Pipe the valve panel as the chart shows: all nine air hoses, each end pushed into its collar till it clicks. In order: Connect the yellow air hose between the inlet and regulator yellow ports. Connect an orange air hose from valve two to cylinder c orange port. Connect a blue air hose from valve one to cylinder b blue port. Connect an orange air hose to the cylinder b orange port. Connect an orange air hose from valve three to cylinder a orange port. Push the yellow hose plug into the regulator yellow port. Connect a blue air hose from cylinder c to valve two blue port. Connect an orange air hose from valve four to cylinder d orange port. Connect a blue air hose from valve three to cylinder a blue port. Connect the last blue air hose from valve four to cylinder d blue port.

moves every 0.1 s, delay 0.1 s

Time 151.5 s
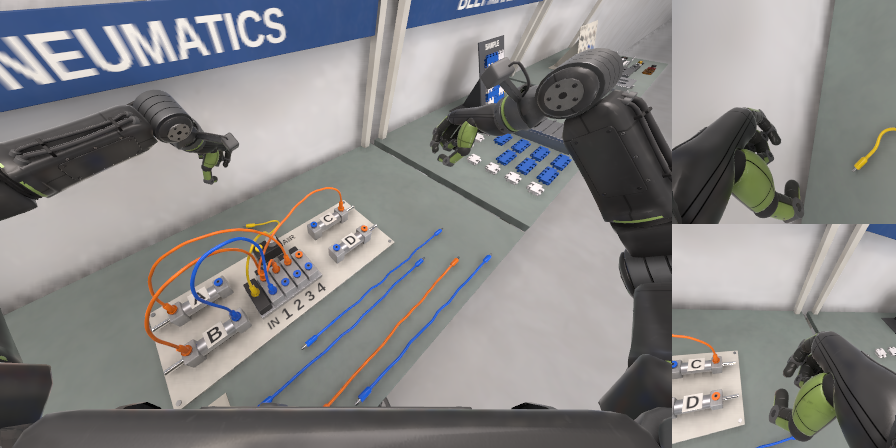C550 R555572357466594499492498600007t517531607i518563608m507543574r490540566l478539559e614572285 L421597374474597500489497401029t516485608i516425608m506456575r490460566l479461559e383550287 E500550

R514476496499505495500 L506537507501491514500t501490499i501510500e523508523
R512478497500505496500 L506544506501492512500t501491499
R509484497500504497500 L505547504500494509500
R507488497500502498500 L504546502500496506500t500495500
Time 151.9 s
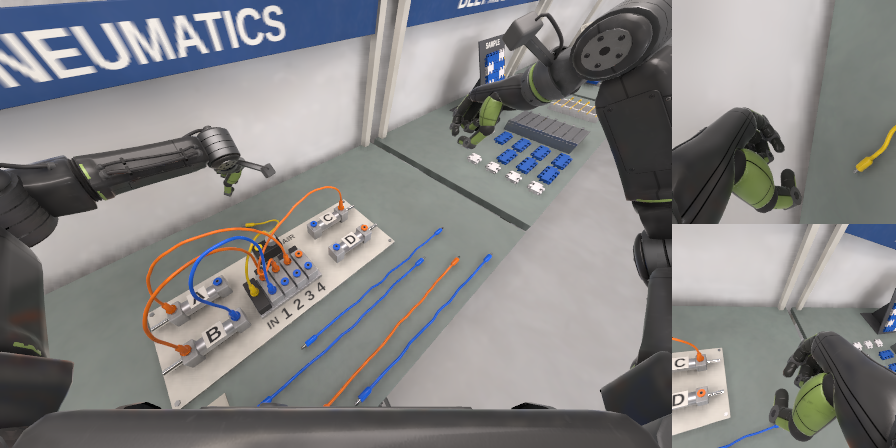C550 R562561356472596501500499600007t517531607i518563608m507543574r490540566l478539559e613564287 L423615377455589496503497400010t517471607i518436608m506456575r490460566l479461559e394555298 E500550

R504494498500501499500 L504543500500497504500t500501498i501506497m500500499r500500499l500500499
R502497498500501499500 L504537499t500501500i500501500m500500499r501500500l501500500e514517508
R501498498 L504529497501499501500t500497498i501505498r500500499
L503520497t501488496i502510496m500500497r500500497l500500498
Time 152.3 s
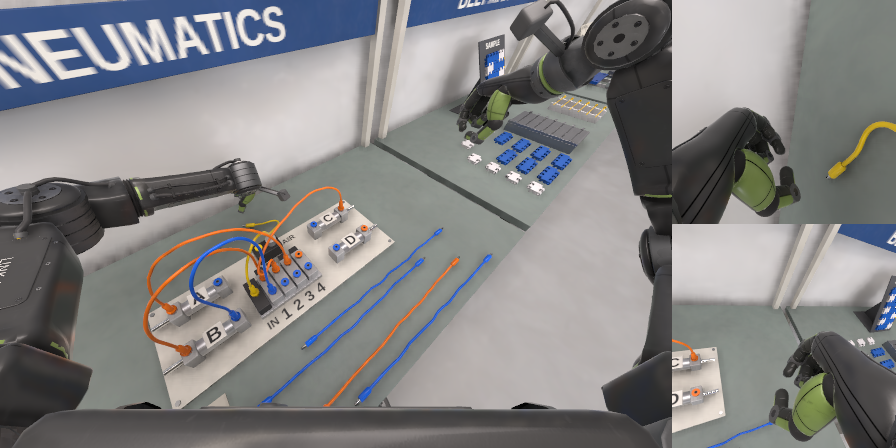C550 R563560355474596501501499600007t517531607i518563608m507543574r490540566l478539559e614563286 L424633378452587495506497400007t517470606i518439607m506456574r490460566l479461559e400563301 E500550

L501511497t500499500i500501500m500500501r499500500l500500501
Lt500502502i499495502r500500501l500500501
L499499499
hold
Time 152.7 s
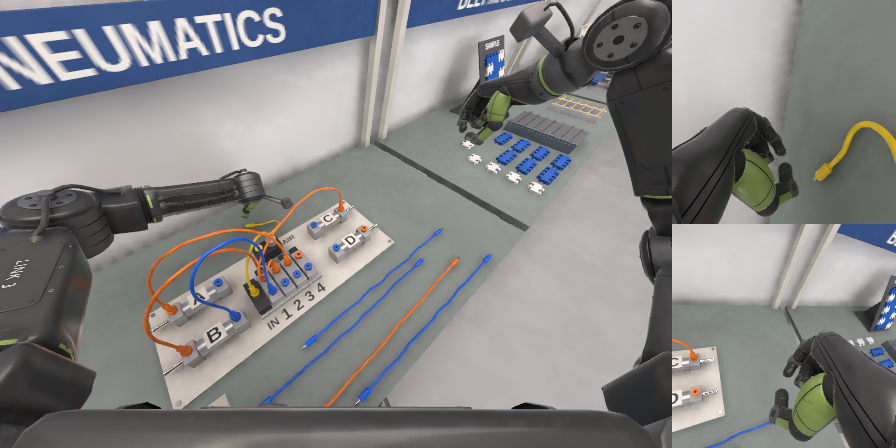C550 R563560355474596501501499600007t517531607i518563608m507543574r490540566l478539559e614563286 L425636377452587495506498400005t518468606i518439607m506456574r490460566l479461560e400565301 E500550

L500499499
Li500499500
R499500499 L500500499
R499501499 L499501499
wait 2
